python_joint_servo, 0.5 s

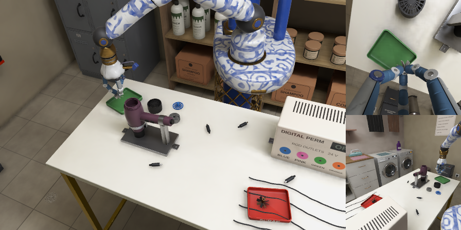R joints 63 47 -12 76 10 58 -50, 255 -527 99, 0 0 -100, 90 -43 0, 5, tips 0 -8 147, 10 6 146, -10 6 146. Torso joints 580. Base. Camera 1210 -165 935, -69 -11 -71, -7 99 -9
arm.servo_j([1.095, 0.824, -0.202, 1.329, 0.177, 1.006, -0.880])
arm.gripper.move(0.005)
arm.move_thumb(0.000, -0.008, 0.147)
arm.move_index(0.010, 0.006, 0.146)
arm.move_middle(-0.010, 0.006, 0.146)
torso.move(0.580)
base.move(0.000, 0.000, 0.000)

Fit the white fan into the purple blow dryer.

arm.servo_j([1.048, 0.682, -0.133, 1.243, 0.088, 1.226, -1.092])
arm.gripper.move(0.000)
arm.move_thumb(0.000, -0.002, 0.143)
arm.move_index(0.002, 0.001, 0.142)
arm.move_middle(-0.002, 0.001, 0.142)
